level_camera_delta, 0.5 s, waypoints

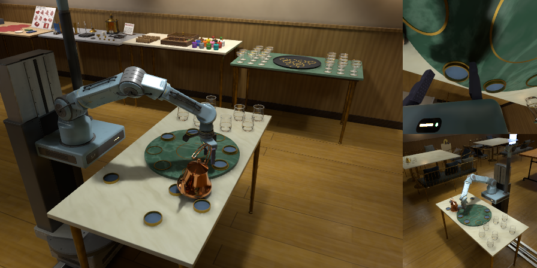R 25 757 1239, 1 100 0, -36 0 93, 72. Base. Camera 827, 0 47 88, 100 0 0

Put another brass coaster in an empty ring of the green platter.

R374490443500509500500 B500500500
